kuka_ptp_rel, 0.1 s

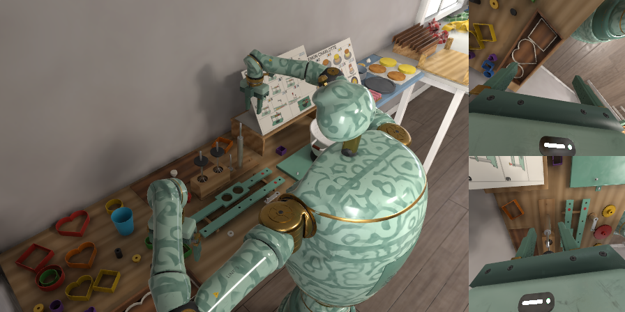R joints 109 22 -104 52 -110 110 72, 616 -223 1114, 0 0 -100, -98 -18 0, 44. L joints 90 103 -68 137 -121 126 -70, 256 415 1118, -1 1 -100, -86 -50 0, 110. Torso joints 371. Base. Camera -280 691 1943, 57 -51 -65, -67 -74 0

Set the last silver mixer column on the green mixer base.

R: PTP_REL {A1 -0.13, A2 0.01, A3 -0.02, A4 -0.39, A5 0.07, A6 -0.04, A7 -0.36}
L: PTP_REL {A1 -0.01, A2 -0.41, A3 0.16, A4 0.08, A5 -0.13, A6 0.30, A7 0.32}
SET_base({forward -1.5, left 17.2, turn_left 0.06})
